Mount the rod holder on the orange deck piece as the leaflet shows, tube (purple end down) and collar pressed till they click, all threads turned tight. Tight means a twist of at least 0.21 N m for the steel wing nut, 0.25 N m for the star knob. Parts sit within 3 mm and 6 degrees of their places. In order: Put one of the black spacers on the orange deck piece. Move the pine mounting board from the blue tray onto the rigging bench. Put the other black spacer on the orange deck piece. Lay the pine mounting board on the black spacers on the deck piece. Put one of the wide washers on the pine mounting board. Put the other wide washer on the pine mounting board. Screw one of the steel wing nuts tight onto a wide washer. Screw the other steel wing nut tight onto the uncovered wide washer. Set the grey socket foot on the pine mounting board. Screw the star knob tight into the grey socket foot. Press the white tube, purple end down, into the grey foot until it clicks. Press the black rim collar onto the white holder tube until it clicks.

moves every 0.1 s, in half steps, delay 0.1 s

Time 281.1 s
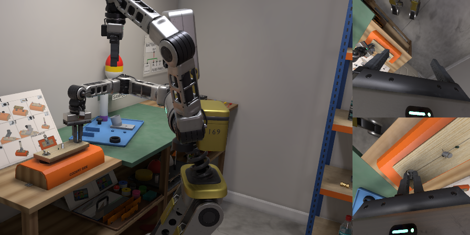C516 R403654644501600499421500438012e443599704 L453554568500600500511500401110e504534531

R500500503502594499500
R500500503502572499500
R500500503502552499500
R500500503502546499500
R500500500500496500500
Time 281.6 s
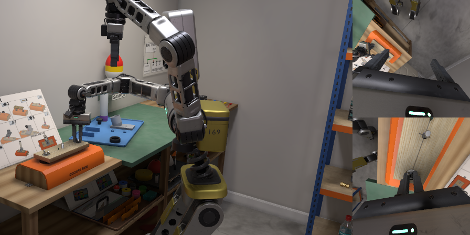C516 R402654644500600499400500499012e443599704 L453554568500600500511500401110e504534531

hold
hold
hold
hold
R500500500500510500500
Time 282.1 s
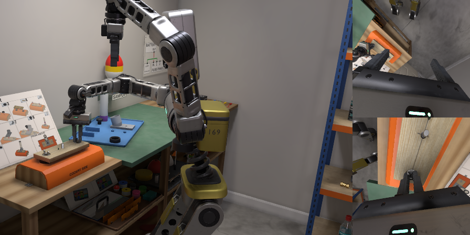C516 R402654644500600499400500498011e443599704 L453554568500600500511500401110e504534531

R500500500500520500500
R500500500500526500500
R500500500500528500500
R500500500500520500500
hold
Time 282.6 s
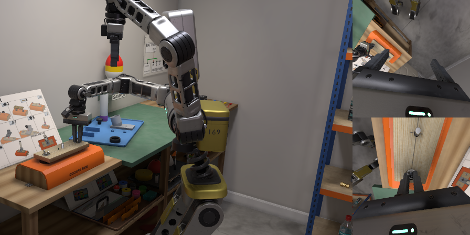C516 R402654644500600499401500515012e443599705 L453554568500600500511500401110e504534531

hold
R500500500499506498520
hold
hold
hold
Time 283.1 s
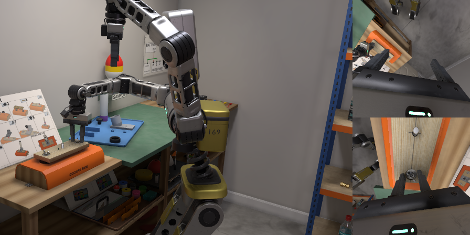C516 R402654644500600498402501517032e443599705 L453554568500600500511500401110e504534531

R500496500
R500476500
R501454502
R504456510500506503500
R504468526497514505540
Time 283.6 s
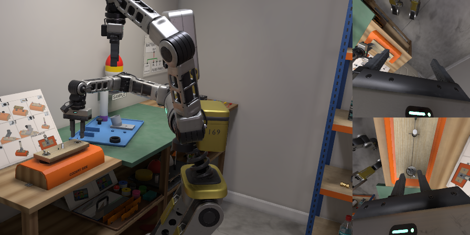C516 R403647645499600498402500520032e444596706 L453554568500600500511500401110e504534531

R511486552492520509540
R518498578489524512540
R524506591488526511521
R528510595488526511500
R529512597489526512500
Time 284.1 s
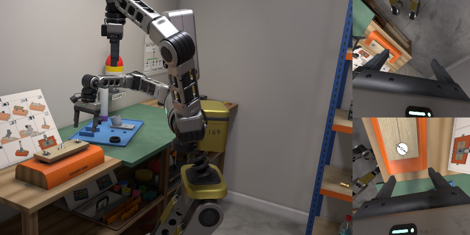C516 R408646666488599490409493542086e462599726 L453554568500600500511500401110e504534531

R529512597491526511500
R529508597491526511500
R529506597491526511500
R530504598491528511500
R529502600491528511500
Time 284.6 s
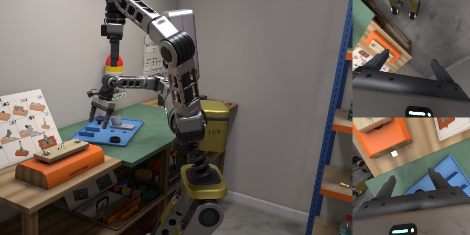C516 R416648693474595486424489564086e491602740 L453554568500600500511500401110e504534531

R529500600491528511500
R528498598491528511500e596510506 Le500500500
R529496600491530511500e589514499
R527496601491530511500e580512494
R527498601492530509500e569512490
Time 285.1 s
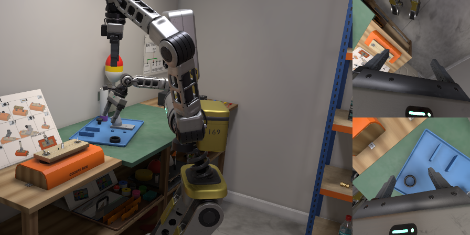C516 R424648718461591486444488582086e513604742 L453554568500600500511500401110e504534531

R525498601492532509500
R523500602492532509500
R522502603494532508500
R517506605494532508500
R516512606492534507500e514510495
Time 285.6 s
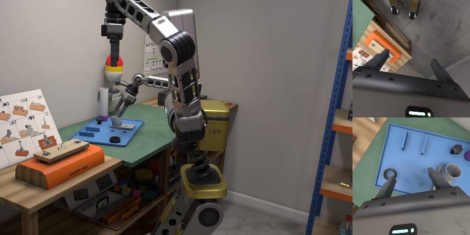C516 R430648747450586493472491596086e528606739 L453554568500600500511500401110e504534531

R513518603492534507500e506512498
R509524601494532508500e497512500
R504534592494530508500
R499540575494528505500
R497540551495522504500
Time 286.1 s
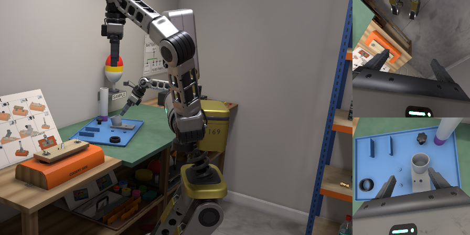C516 R433655774443582503503498600086e529608738 L453554568500600500511500401110e504534531

R494532527497516505500
R496518511
hold
hold
hold
hold
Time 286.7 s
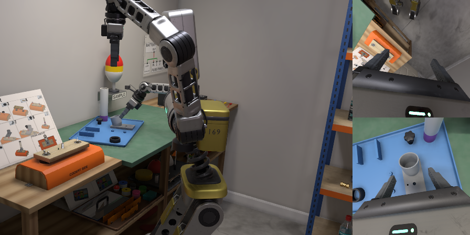C516 R432660779442581507512500599086e526609739 L453554568500600500511500401110e504534531

R499524498
R497548497
R495558497e489510502
R494556500e484510503
R496544501e484510503
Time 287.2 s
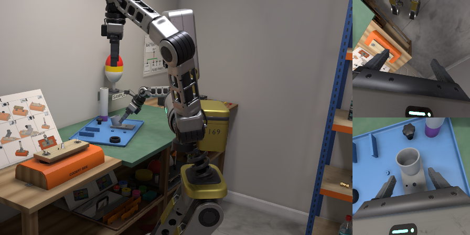C516 R432669779442581507512500599086e525610739 L453554568500600500511500401110e504534531

R497530500
R497514500
R500504500
hold
R500500500502500499460
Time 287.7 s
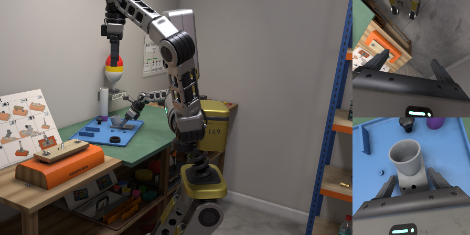C516 R431676779442581507512500599086e523611740 L453554568500600500511500401110e504534531

R500500500500500500460
R500500500500500500460
R501500502500502500490
R500500500500500500490
R500500500500500500490
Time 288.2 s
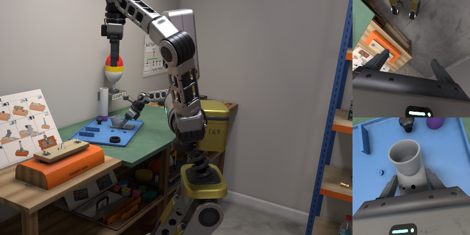C516 R431676779442581507512500599071e522611740 L453554568500600500511500401110e504534531

hold
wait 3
R500476500
R499456496
R494452478
R490460458500496503500
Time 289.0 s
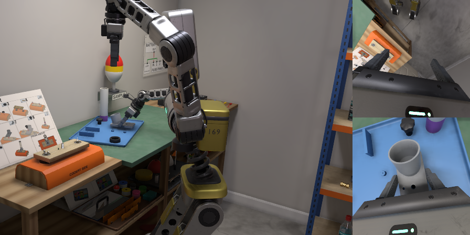C516 R431670778442581508513500599071e525609739 L453554568500600500511500401110e504534531

R482468434500492503500e516496497
R476474412500492503500e511496498
R470476402500492503500e507492499
R468478400500492503500e496494501
R468480400500494503500e491498502
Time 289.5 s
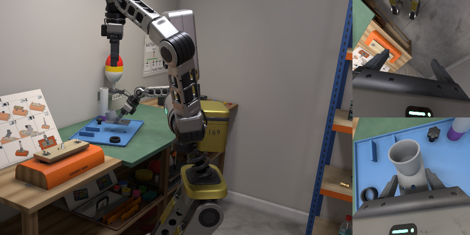C516 R425663757440580504506500600071e527607739 L453554568500600500511500401110e504534531

R467478401498496504500
R467476401498496504500
R467476401
R467474401
R468474403
